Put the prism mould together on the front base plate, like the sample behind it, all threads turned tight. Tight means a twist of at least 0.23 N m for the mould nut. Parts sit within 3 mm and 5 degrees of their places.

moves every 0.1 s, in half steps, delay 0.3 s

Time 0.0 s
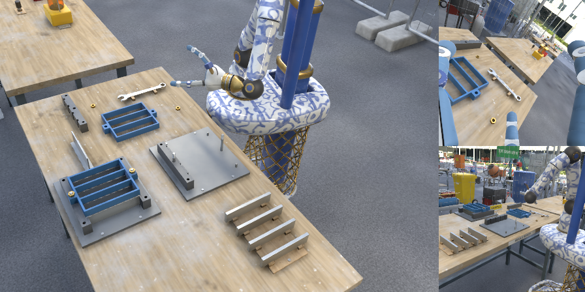C543 R484697556411506544544498590142t500418647i571541647m429541647e555629577

hold
R500494500
R500482500e500482500
R500466500e502466497
R500456500e499456502
R500450500e494456508
R499452502e498458506
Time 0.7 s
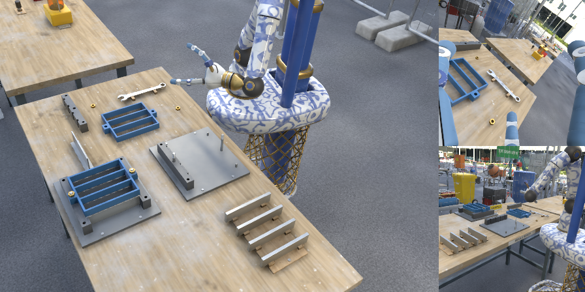C543 R484694556411506544544498590142t500418647i571541647m429541647e555627577

R499458502e499460502
R500462500e501460498
R500464500e503462495
R500472500e506464487
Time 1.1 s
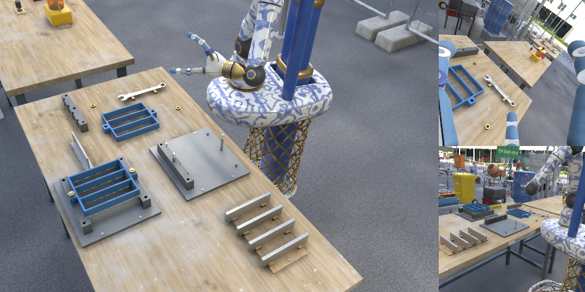C543 R484683556411506544544498590142t500418647i571541647m429541647e555618578

Re505480489
R500498500
hold
hold
